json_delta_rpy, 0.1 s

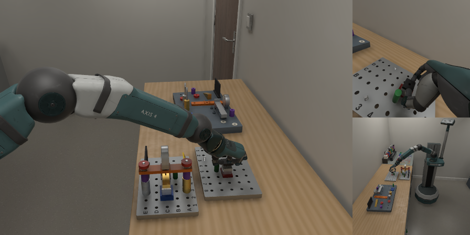R 423 -668 56, 36 1 -93, 1 -100 -1, 13, tips 18 27 107, 17 66 108, 6 45 63. Base. Camera -272 -472 596, 88 -5 -46, -6 -100 -2

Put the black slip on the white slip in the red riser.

{"arm": {"position": {"x": 0.9, "y": 0.5, "z": -1.2}, "grip": 0.00}}
